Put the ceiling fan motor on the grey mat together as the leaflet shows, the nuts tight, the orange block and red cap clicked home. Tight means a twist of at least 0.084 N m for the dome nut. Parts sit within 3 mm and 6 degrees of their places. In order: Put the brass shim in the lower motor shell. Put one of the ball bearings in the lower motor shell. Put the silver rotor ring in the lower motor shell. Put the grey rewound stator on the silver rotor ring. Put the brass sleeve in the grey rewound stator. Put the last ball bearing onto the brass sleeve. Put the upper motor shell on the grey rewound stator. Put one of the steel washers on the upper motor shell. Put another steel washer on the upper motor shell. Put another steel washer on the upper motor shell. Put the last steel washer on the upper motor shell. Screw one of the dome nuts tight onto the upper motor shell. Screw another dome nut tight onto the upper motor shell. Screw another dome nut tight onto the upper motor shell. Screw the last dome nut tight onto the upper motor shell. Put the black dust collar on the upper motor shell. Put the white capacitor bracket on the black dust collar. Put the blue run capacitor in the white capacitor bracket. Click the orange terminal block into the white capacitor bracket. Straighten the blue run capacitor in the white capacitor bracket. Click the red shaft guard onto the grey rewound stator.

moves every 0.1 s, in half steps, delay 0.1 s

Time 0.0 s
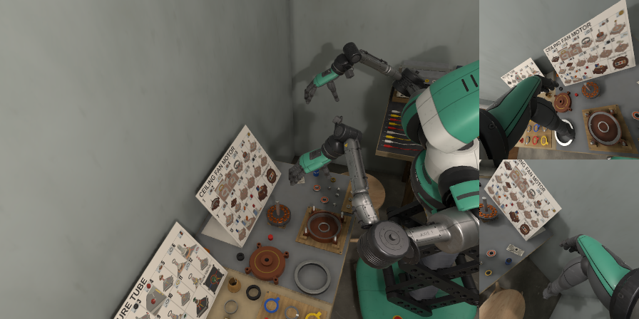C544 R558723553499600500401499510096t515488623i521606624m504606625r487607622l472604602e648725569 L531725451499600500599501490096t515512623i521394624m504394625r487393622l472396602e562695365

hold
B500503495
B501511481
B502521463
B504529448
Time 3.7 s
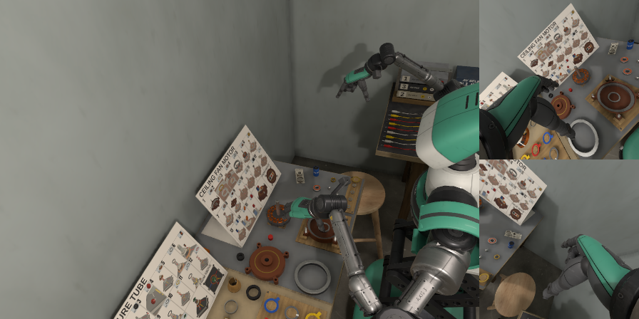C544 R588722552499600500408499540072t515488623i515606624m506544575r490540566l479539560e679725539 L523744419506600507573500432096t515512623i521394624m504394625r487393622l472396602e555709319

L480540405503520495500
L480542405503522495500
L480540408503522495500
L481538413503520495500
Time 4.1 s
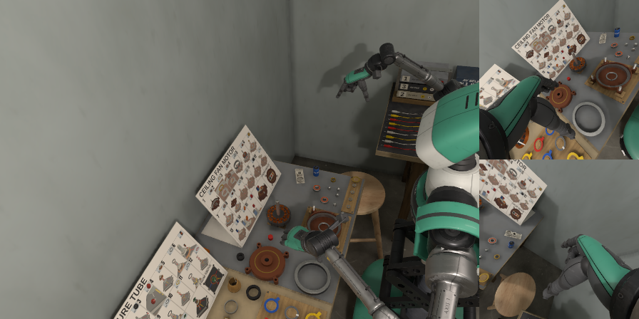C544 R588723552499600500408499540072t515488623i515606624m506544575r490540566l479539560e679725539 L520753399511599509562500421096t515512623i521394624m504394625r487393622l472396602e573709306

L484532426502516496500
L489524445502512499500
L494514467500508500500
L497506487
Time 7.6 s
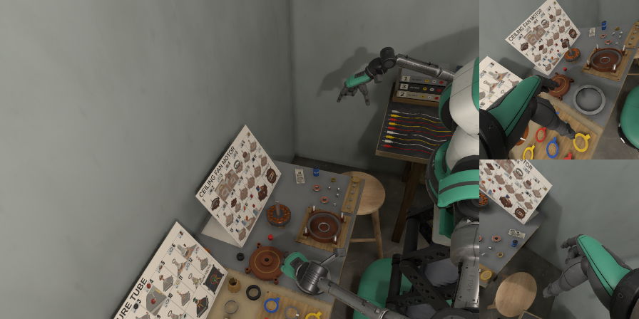C544 R588727549500600500406500535068t515490624i515603624m506544575r490540566l479539560e690709529 L517760384515598509552500415096t515512623i521394624m504394625r487393622l472396602e577683305

R503570462500478500500t500511496i500488494
R501570460500478500500t500509491i500489486e520516477
R503570462500478500500t501512484i501489486e517510479
R503570462498478501500t501510486i501490490
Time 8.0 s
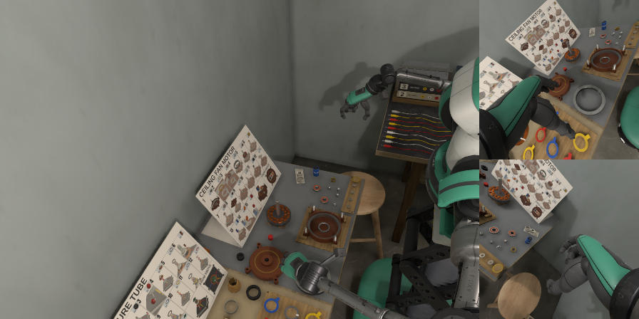C544 R588743541500600500402500519042t515507621i515584618m506544575r490540566l479539560e693714524 L517760384515598509552500415096t515512623i521394624m504394625r487393622l472396602e577683305

R503570462498478501500t500507492i500497496
R503570462500478500500t500504497i500498499
R504570463500476500500t500503499
R503570462500476500500i501496499m500500499r500500499
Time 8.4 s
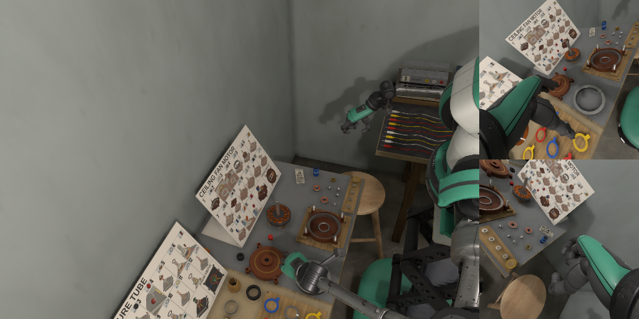C544 R589758533500600500400500502027t516517607i516575608m506544575r490540566l479539560e696716520 L517760384515598509552500415096t515512623i521394624m504394625r487393622l472396602e577682305

R503570462500478500500i500499500m500500499r499500500
R503570462500478500500t500503499i500497499r500500499
R503570462500478500500t500501500i500501500m500500501r500500501
R503568462498478501500
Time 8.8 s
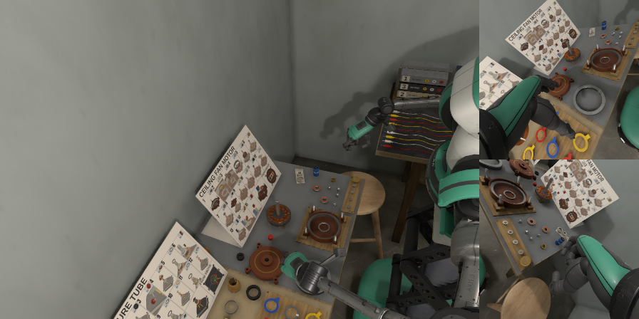C544 R589774525500600500401500485023t516520606i517573607m506544574r490540566l479539560e696718519 L517760384515598509552500415096t515512623i521394624m504394625r487393622l472396602e577682305

R504570463498478501500t500499500
R502570465500478500500
R502564470500482500500
R502556480500488500500
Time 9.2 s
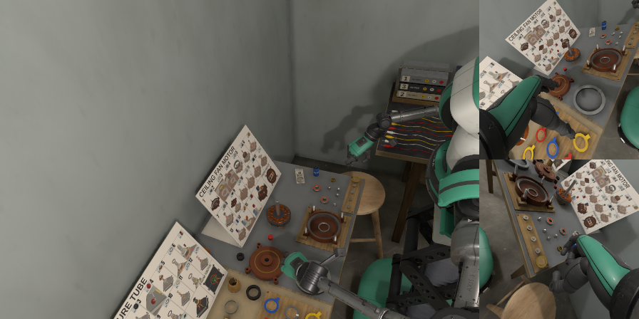C544 R590789517500600500405500469023t516520606i517574607m506544575r490540567l479539560e693721518 L517760384515599509552500415096t515512623i521394624m504394625r487393622l472396602e577682305

R502536490
R502516496
hold
R500500500
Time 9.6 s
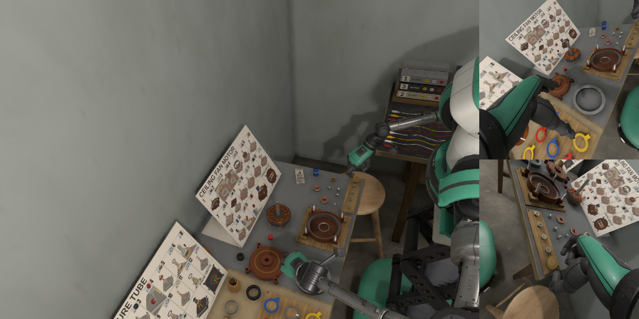C544 R590797514500600500407500463024t516520606i517574607m506544575r490540567l479539560e691724517 L517760384515598509552500415096t515512623i521394624m504394625r487393622l472396602e577682305

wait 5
R501498502
hold
hold
hold
R495510497r500500499
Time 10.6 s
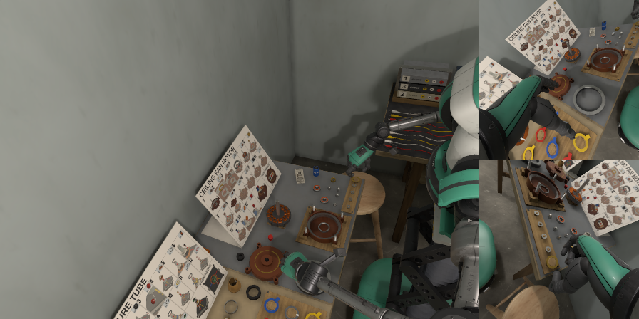C544 R590797514500600500407500464024t516520606i517574607m506544575r490540567l479539560e691724517 L517760384515598509552500415096t515512623i521394624m504394625r487393622l472396602e577682305

R489522493t500502500i500497500m500500498r500500498l500500499
R489528493t500501500i500498500m500500499r500500499l501500500
R493526495
R499522498t500504499i500497499m500500498r500501499l500501499
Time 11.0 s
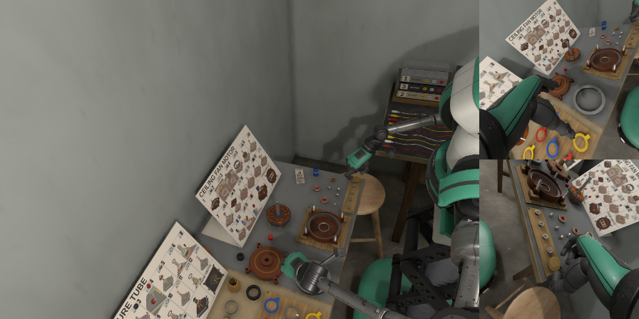C544 R588802513500600500407500464022t516521606i517572607m506544573r490540565l479539559e689727515 L517760384515598509552500415096t515512623i521394624m504394625r487393622l472396602e577682305

R500516500t500501500i500499500m500500501r500500501l500501500
R502510499t500503500i500497500m500500499r500500499l500500499
Rt501500501i500501501m500500502r500500501l500499501
Rm500500501
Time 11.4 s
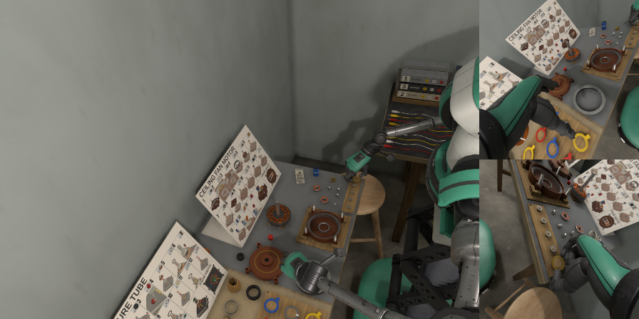C544 R588805513500600500407500464018t516523606i517570607m506544573r490540565l479540559e688728515 L517760384515598509552500415096t515512623i521394624m504394625r487393622l472396602e577682305

Rt500501500i500498500l500500501
Rt500505500i500495500
hold
Rt500500499i500499500
Rt500503498i500497498m500500499r500500499l500500499
Rt501504498i501496498m500500497r500500497l501500497
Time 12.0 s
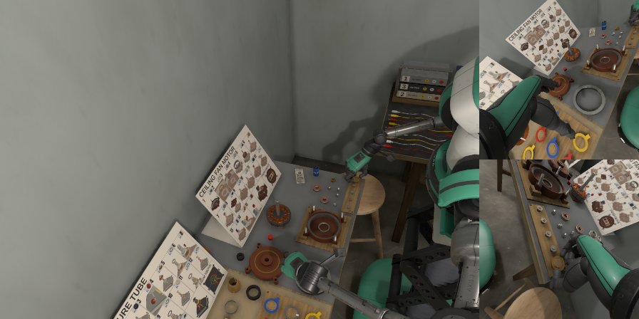C544 R588805513500600500407500464017t517525607i517569608m506544574r490540566l478539560e688728515 L517760384515598509552500415096t515512623i521394624m504394625r487393622l472396602e577682305

hold
Rm500500497r500500497l501501497
Rt500504499m500500497r500500497
Rm500500497r500500497l500500498
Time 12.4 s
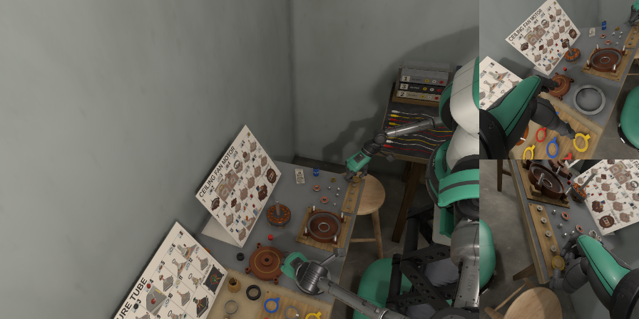C544 R588805513500600500407500464017t517525606i517569608m506544571r490540563l479539557e688728515 L517760384515598509552500415096t515512623i521394624m504394625r487393622l472396602e577682305

Rm500500497r500500497l500500498
R500496500
R496478495m500500497r500501498l500501498
R490460488
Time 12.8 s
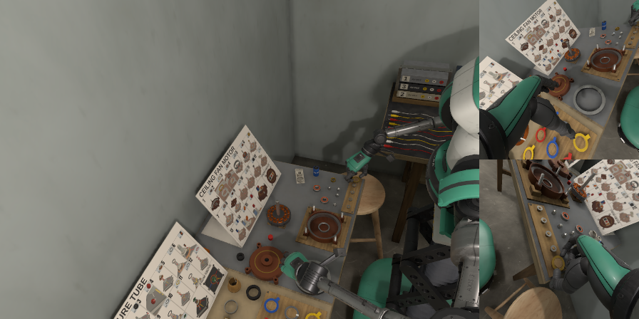C544 R588804513500600500407500464017t517525607i517569608m506544567r490540559l479540554e689728515 L517760384515598509552500415096t515512623i521394624m504394625r487393622l472396602e577682305

R473460463
R454468439m500501499r499501499l500501499
R444474424
R442478421 L499500498
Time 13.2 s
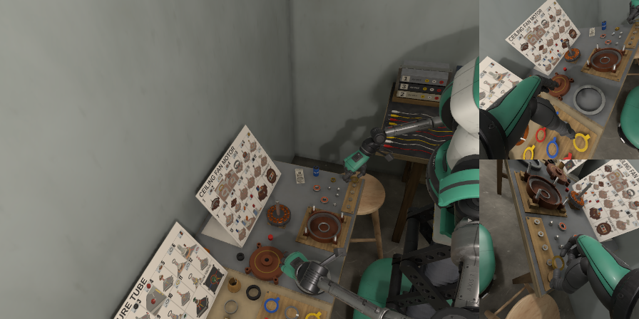C544 R583797506500600500407500464017t517525607i517569608m506544565r490541558l478541552e686730514 L517760384515599509552500415096t515512623i521394624m504394625r487393622l472396602e577682305

R441480420
R441478420500498503500
R442480421e445544457
R442482421
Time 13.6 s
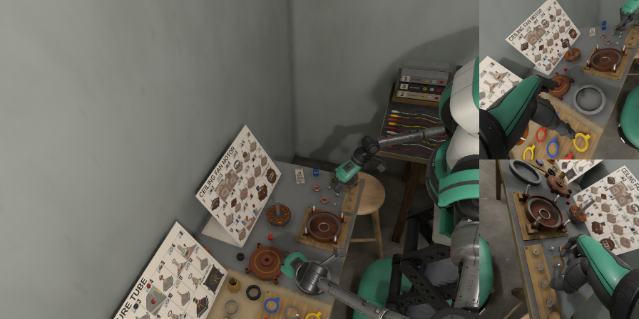C544 R570793489500600500407500463017t517525607i517569608m506545565r490542558l478542552e676739508 L517760384515598509552500415096t515512623i521394624m504394625r487393622l472396602e577682305

R441486420
R441488420
R441492420
R443498423
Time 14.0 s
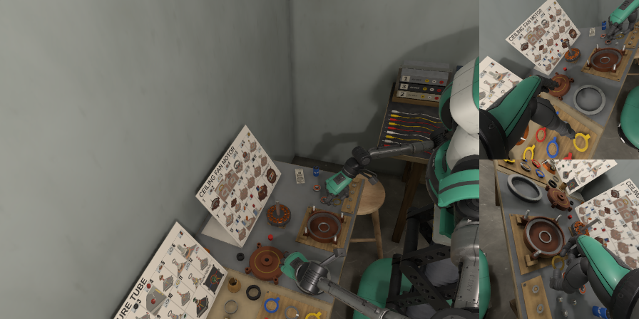C544 R557790471500600500407500463017t517525607i517569608m506545565r490542558l478542552e662747498 L517760384515599509552500415096t515512623i521394624m504394625r487393622l472396602e577683305

R448512429
R456526438
R474540464
R493546488
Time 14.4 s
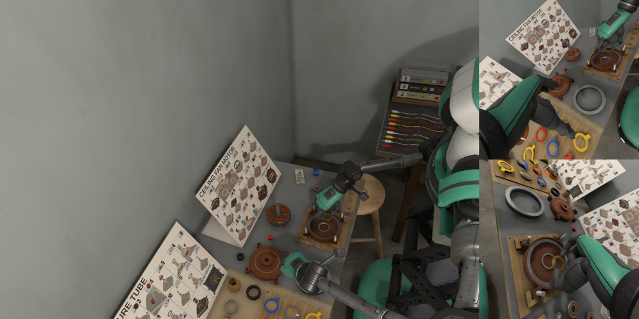C544 R546792456500600501407500463017t517525607i517569608m506545565r490542558l478542552e650750488 L517760384515599509552500415096t515512623i521394624m504394625r487393622l472396602e577683305

R501534502
R501516502
hold
hold
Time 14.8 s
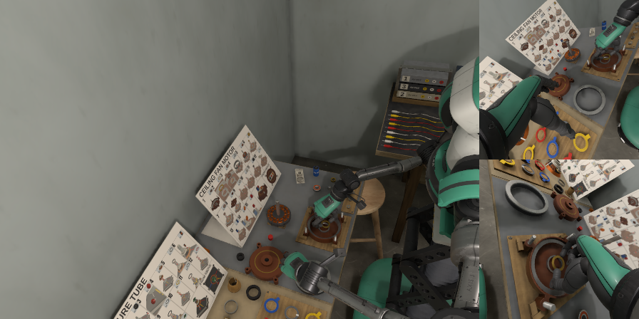C544 R545799454500600500407500463017t517525607i517569608m506545565r490542558l478542552e649751486 L517760384515599509552500415096t515512623i521394624m504394625r487393622l472396602e577683305

hold
hold
hold
R501502502
R498504501499500498500
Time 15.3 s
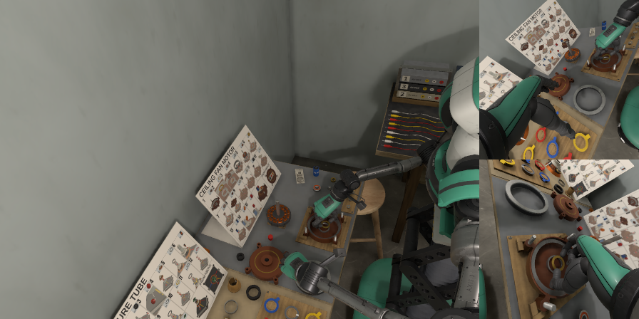C544 R545799454499600500407500463017t517525607i517569608m506545565r490542558l478542552e649751486 L517760384515598509552500415096t515512623i521394624m504394625r487393622l472396602e577683305

R494508502497500497500
R494508502
R494506502497500500500
R495508504496500498500
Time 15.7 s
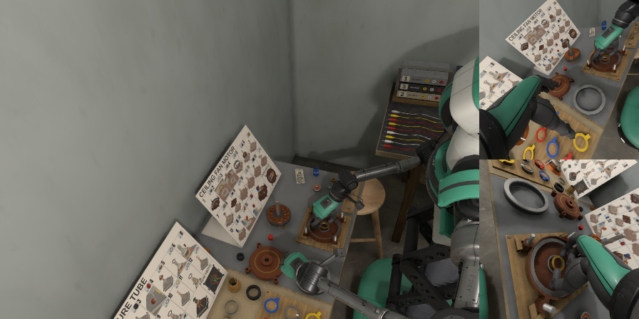C544 R544801455501600499407500463017t517525607i517569608m506545565r490542558l478542552e648750486 L517760384515598509552500415096t515512623i521394624m504394625r487393622l472396602e577683305

R497508503
R500510500
R500512500e498496507
R500512500e496496508
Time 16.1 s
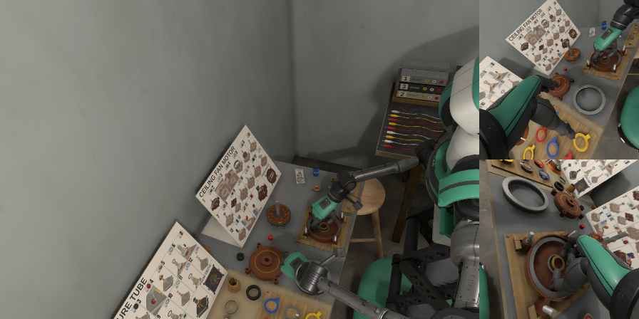C544 R544803455502600497407501463017t517525607i517569608m506545565r490542558l478542552e647750486 L517760384515598509552500415096t515512623i521394624m504394625r487393622l472396602e577683305

R500510500e498498507
R502512499e498498507
R501498502e500500497
R501498502
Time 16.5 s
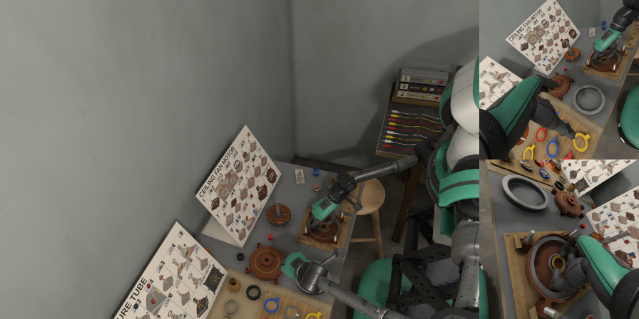C544 R543804455501600497407500463017t517525606i517569607m506545565r490542558l478542552e646750488 L517759384515599509552500415096t515512623i521394624m504394625r487393622l472396602e577682305

hold
hold
hold
hold
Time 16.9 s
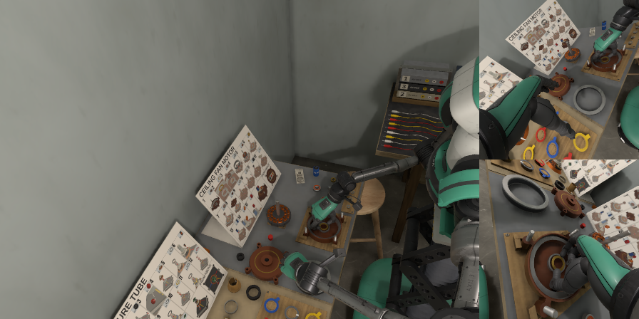C544 R543804455502600497407501463017t517525607i517569608m506545565r490542558l478542552e647750487 L517760384515598509552500415096t515512623i521394624m504394625r487393622l472396602e577682305

Rt500502499i500498499 L500498500
R500498500t500499500i500499500
Ri500501500
R501494502t500498500i500502500
R503476503t500497500i500504500m500500502r500500501l500499501
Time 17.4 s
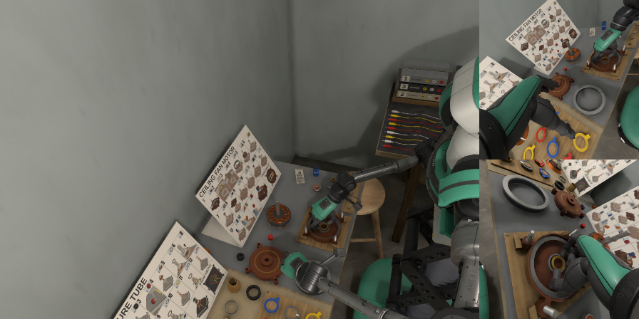C544 R543804455502600497407501463018t517524607i517569608m506545565r490542558l478542552e647750487 L517759384515598509552500415096t515512623i521394624m504394625r487393622l472396602e577682305

R503456510500502500500t500498500m500499505r500499504l500498504
R505446532497514500500t499496500i499504500m500500506l500500503
R511444555493526498500m500500506l500500503
R516452571492532496500m500500504r500500502l500500503
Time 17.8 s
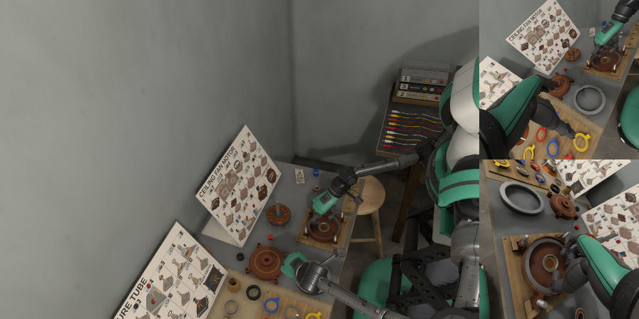C544 R544794460501600496405500469024t516520607i517574608m506544570r490541561l478540555e650749490 L517759384515598509552500415096t515512623i521394624m504394625r487393622l472396602e577682305

R520464579492532496500m500499503r500500502l501500502
R520488579492532499500r500500502l501500502
R518512580492534499500m500500501r500500502
R519534577492534499500r500500502
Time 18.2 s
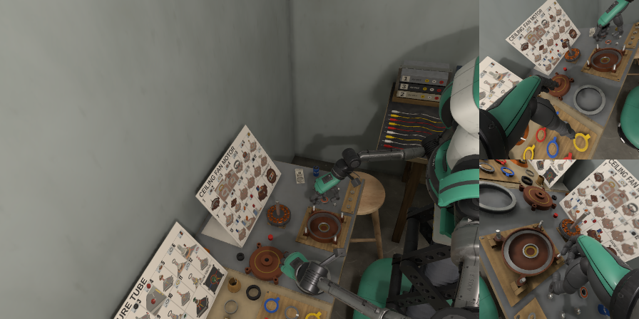C544 R548789476501599489400500493025t516518607i516575608m506543574r490541564l478540558e658749493 L517759384515598509552500415096t515512623i521394624m504394625r487393622l472396602e577682305

R518548573493532501500l500499501
R515550554496524501500r500500501
R509542534497514500500
R504528515
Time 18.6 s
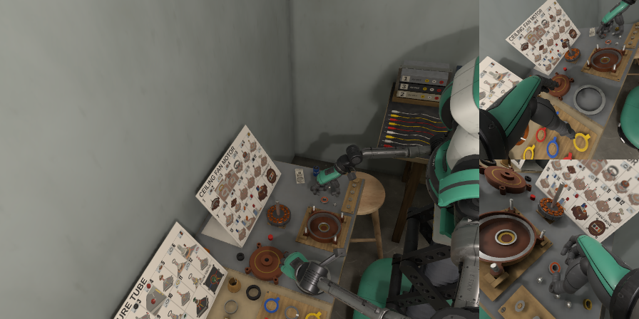C544 R551797489498599484401500513026t516518607i516575608m506544574r490541565l478539559e662749493 L517759384515598509552500415096t515512623i521394624m504394625r487393622l472396602e577682305

R501514504l501500500
hold
hold
hold
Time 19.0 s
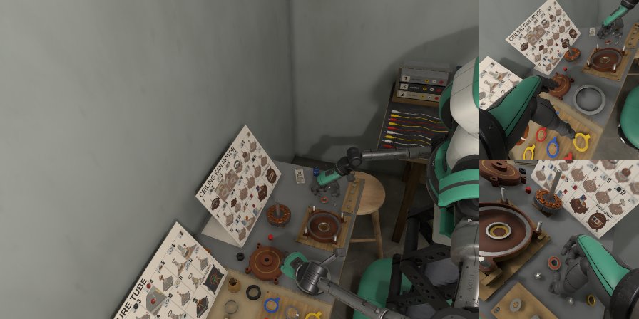C544 R552801491498599483401500515026t516518607i516575608m506544574r490541566l479539559e662749492 L517759384515598509552500415096t515512623i521394624m504394625r487393622l472396602e577682305

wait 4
R499500498
hold
hold
hold
R495514497
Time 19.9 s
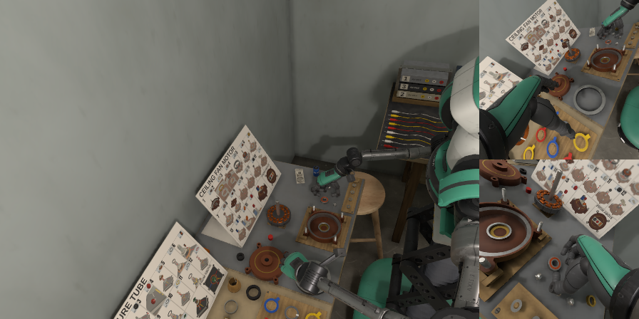C544 R552801490498599483401500515026t516518607i516575608m506544574r490541566l479539559e662749492 L517759384515598509552500415096t515512623i521394624m504394625r487393622l472396602e577682305

R489528493500502503500t501503500i501497500
R492532493t501505500i501495500
R497526497
R500516500i500495500
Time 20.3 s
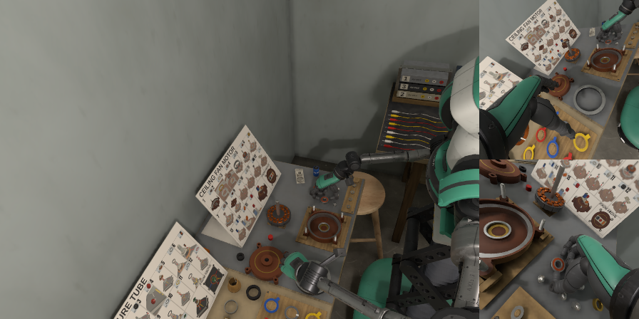C544 R550806489497598483401499516022t516521607i517572608m506544574r490541566l479539559e661749491 L517759384515598509552500415096t515512623i521394624m504394625r487393622l472396602e577682305

Rt499496500i500495500
R502500499t500499499i500498499
R502500499t500504498i501496498m500500497r500500498l500500498
Rt501510498i501494497r500500497
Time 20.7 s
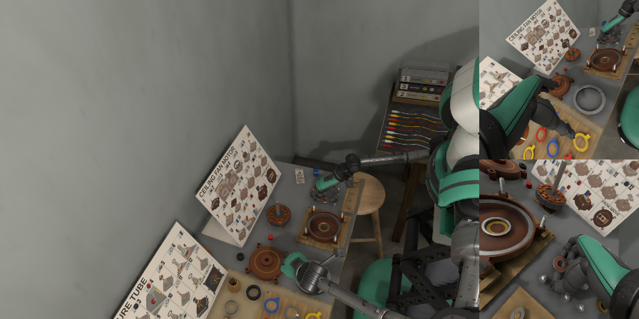C544 R550808489497599483401499516021t516520606i517568608m506544574r490541566l479539559e660750490 L517759384515598509552500415096t515512623i521394624m504394625r487393622l472396602e577682305

Rm500500497l501500497
R499488498i501492497m500500497r500500497
R498468494t500505499i501494499m500500497r500500497l501501498
R495448481t500503499i501495499m500500497l500500498
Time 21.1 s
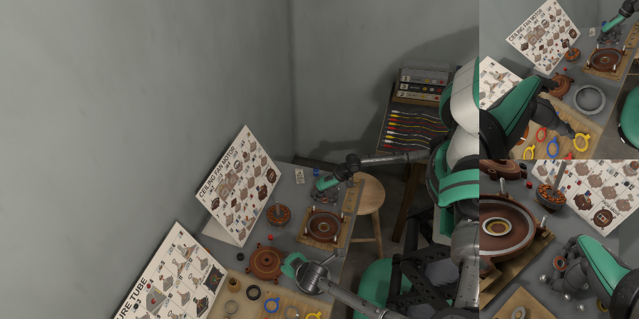C544 R550807489497598483401499516018t517523606i517568607m506544570r490540562l479539556e660750490 L517759384515598509552500415096t515512623i521394624m504394625r487393622l472396602e577682305

R493436459m500500497r500500497l500500498
R489430442i501494498m500500497l500500498
R486432434t499504498i501493497m500500497r500501497l500501498
R484448429t499505498i501492497m500500497l500501498
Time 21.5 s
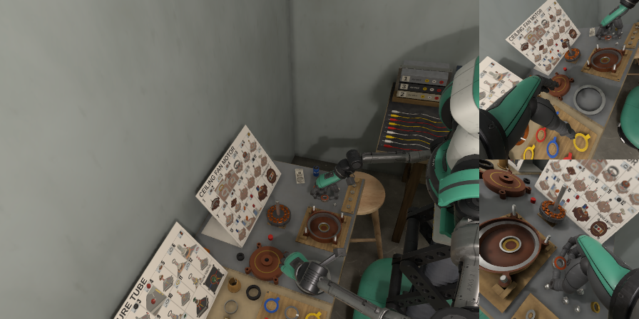C544 R549795481496599483401499516018t517523607i517568608m506544566r490540559l479540554e660750488 L517759384515598509552500415096t515512623i521394624m504394625r487393622l472396602e577682305

R483478419t499506498m500501498e476504483
R484508416t500507497i502490496r500501499l500501499e474500500
R485534420t500508497m500501499l500501499e474500503
R489544435i502489495r500501499e478498505
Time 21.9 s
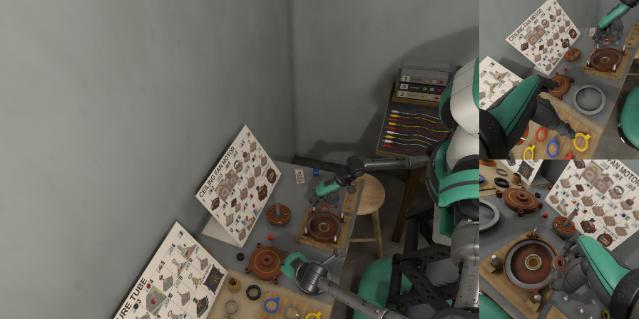C544 R545789465497599484401499516018t517524607i517568608m506545563r490541557l478541552e655751484 L517759384515598509552500415096t515512623i521394624m504394625r487393622l472396602e577682305

R493544457r500501499e485498504
R498532478
R501518492
R500506497t499507497i501491496
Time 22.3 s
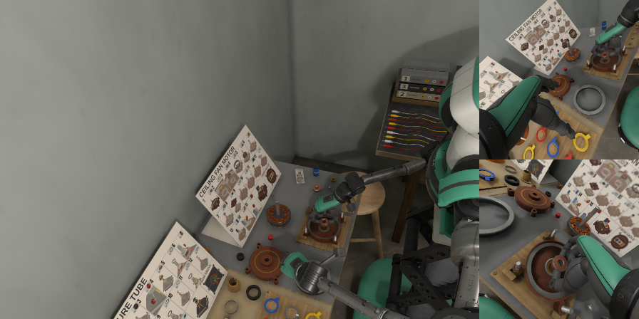C544 R543798454497599484401499516018t517524607i517568608m506545563r490543556l478542551e652751484 L516759384515598509552500415096t515512623i521394624m504394625r487393622l472396602e577682305

Rt499503498i501494497
Rt499502499i501494498
hold
Rm500500501
Rr499500501
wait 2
